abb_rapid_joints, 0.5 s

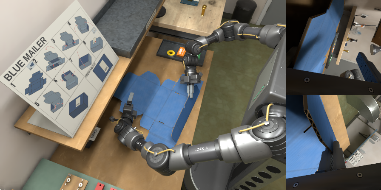R joints 57 34 -82 92 -58 25 65, 396 -78 57, -41 72 -56, -83 -3 56, 3. L joints 52 29 -77 52 -13 43 137, 668 132 65, 34 -92 -20, 7 -19 98, 100. Torso joints 767. Base. Camera 269 705 1073, 29 -52 -80, -87 -50 0
T_ROB_R: MoveAbsJ [56.5,34.2,-81.9,91.7,-57.5,24.5,65.0], vmax, fine, tool0;
T_ROB_R: g_MoveTo 2.6;
T_ROB_L: MoveAbsJ [51.7,28.6,-76.9,52.1,-13.5,42.6,136.6], vmax, fine, tool0;
T_ROB_L: g_MoveTo 100.2;
Set_torso [766.6];
Set_base [0.0,0.0,0.0];

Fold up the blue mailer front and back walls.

T_ROB_R: MoveAbsJ [58.6,27.4,-85.8,75.6,-63.9,37.9,63.2], vmax, fine, tool0;
T_ROB_R: g_MoveTo 0.0;
T_ROB_L: MoveAbsJ [50.4,31.1,-76.2,57.6,-10.4,40.8,131.8], vmax, fine, tool0;
T_ROB_L: g_MoveTo 95.2;
Set_base [0.1,0.0,0.0];
